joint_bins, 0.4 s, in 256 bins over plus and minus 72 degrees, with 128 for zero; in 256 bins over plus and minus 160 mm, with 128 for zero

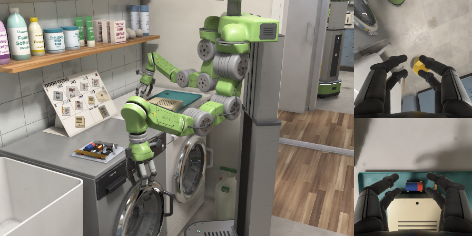R joints 55 4 70 35 153 109 -147, 434 -639 925, 29 -19 -94, -53 -85 0, 58, tips 18 -37 146, 18 37 146, -18 36 146, -18 -36 146. L joints 38 9 60 48 68 -163 -24, 450 512 950, -5 6 -100, -55 83 8, 24, tips 18 20 147, 18 -20 147, -18 -20 146, -18 20 146. Torso joints 694. Base. Camera 443 1611 1573, -10 -94 -34, -99 10 0

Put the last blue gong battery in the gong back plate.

128 128 125 128 129 125 130 117 128 128 128 128 128 128 128 128 128 128 128 128 128 128 128 128 128 128 128 47 128 128 128 128 128 128 128 128 128 128 128 128 128 128 128 128
